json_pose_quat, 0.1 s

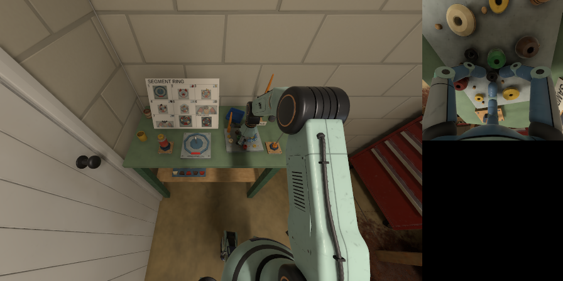R 561 109 18, 1 0 -100, 84 -54 0, 27, tips 0 -22 133, 19 11 133, -19 11 133. Base. Camera 42 223 713, 57 10 -82, 18 -98 0
{"arm": {"position": [0.561, 0.109, 0.018], "rotation": [0.001, -0.877, -0.480, -0.003], "gripper": 0.027, "thumb": [0.000, -0.022, 0.133], "index": [0.019, 0.011, 0.133], "middle": [-0.019, 0.011, 0.133]}, "base": [0.000, 0.000, 0.000]}

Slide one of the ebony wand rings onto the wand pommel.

{"arm": {"position": [0.561, 0.109, 0.015], "index": [0.020, 0.011, 0.133]}}
